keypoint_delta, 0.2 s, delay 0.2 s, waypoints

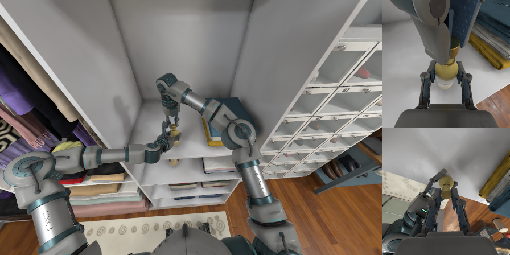R -90 453 462, 1 100 1, 88 -1 47, 22. L -88 533 470, 32 42 85, 93 1 -36, 42. Base. Head -8 46. Camera 624, 0 72 70, 100 0 0

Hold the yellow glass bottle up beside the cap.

R501506501519500509479501488 L500500500491499503509499496
